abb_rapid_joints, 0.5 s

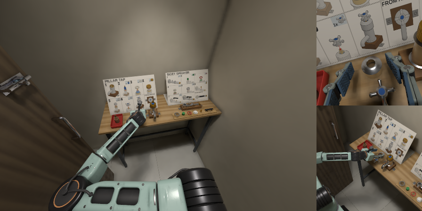R joints -84 97 -83 123 -37 -51 -57, 620 152 78, 81 1 -58, 0 -100 0, 74. Torso joints 372. Base. Camera 2 118 675, 73 -15 -67, -20 -98 0
MoveAbsJ [-83.5,97.3,-83.2,123.2,-36.9,-50.7,-57.1], vmax, fine, tool0;
g_MoveTo 74.5;
Set_torso [371.7];
Set_base [0.0,0.0,0.0];

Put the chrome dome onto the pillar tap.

MoveAbsJ [-82.8,98.7,-82.6,121.9,-35.9,-50.7,-56.5], vmax, fine, tool0;
Set_torso [368.2];
Set_base [0.1,0.1,0.0];
